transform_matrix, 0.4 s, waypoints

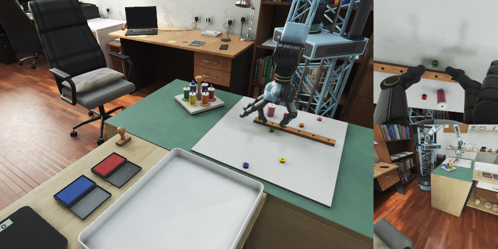R 474 456 844, 0 -1 -100, 76 -64 0, 48, tips 0 -37 175, 30 124 157, 0 34 178, -30 125 157. Base. Camera 1014 1183 1390, -19 -81 -56, -97 24 -2
matrix: 0.645 0.765 -0.002 0.474 0.765 -0.645 -0.010 0.456 -0.009 0.005 -1.000 0.844; gripper: 0.048; thumb: 0.000 -0.037 0.175; index: 0.030 0.124 0.157; middle: 0.000 0.034 0.178; ring: -0.030 0.125 0.157
base: 0.000 0.000 0.000

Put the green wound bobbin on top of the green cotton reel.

matrix: 0.649 0.761 0.000 0.473 0.761 -0.649 -0.003 0.456 -0.002 0.002 -1.000 0.835; thumb: 0.000 -0.036 0.175; index: 0.030 0.124 0.158; middle: 0.000 0.032 0.178
